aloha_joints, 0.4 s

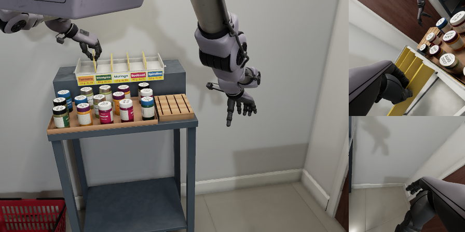R joints 36 -7 28 164 28 -166, 619 -66 808, 0 0 -100, 100 0 0, 96, tips 15 -12 123, 26 105 124, 5 106 125, -16 106 122, -40 102 103. L joints 13 49 66 83 -56 -84, 510 590 968, 31 17 -93, -66 74 -8, 0, tips 15 -41 124, 21 -54 125, 5 -52 125, -12 -43 56, -28 -40 51. Torso joints 610. Base. Camera -381 -512 1365, 72 53 -45, 59 -81 -2
[0.234, 0.852, 1.156, 1.452, -0.985, -1.467, 0.00, 0.015, -0.041, 0.124, 0.021, -0.054, 0.125, 0.005, -0.052, 0.125, -0.012, -0.043, 0.056, -0.028, -0.040, 0.051, 0.624, -0.130, 0.496, 2.861, 0.490, -2.896, 1.00, 0.015, -0.012, 0.123, 0.026, 0.105, 0.124, 0.005, 0.106, 0.125, -0.016, 0.106, 0.122, -0.040, 0.102, 0.103, 0.610, 0.000, 0.000, 0.000]

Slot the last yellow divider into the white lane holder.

[0.302, 0.835, 1.101, 1.417, -1.085, -1.531, 0.00, 0.022, -0.080, 0.101, 0.019, -0.033, 0.115, 0.005, -0.029, 0.110, -0.012, -0.043, 0.056, -0.027, -0.040, 0.051, 0.625, -0.130, 0.494, 2.861, 0.489, -2.895, 1.00, 0.015, -0.012, 0.123, 0.026, 0.105, 0.124, 0.005, 0.106, 0.125, -0.016, 0.106, 0.122, -0.040, 0.102, 0.103, 0.610, 0.000, 0.000, 0.000]
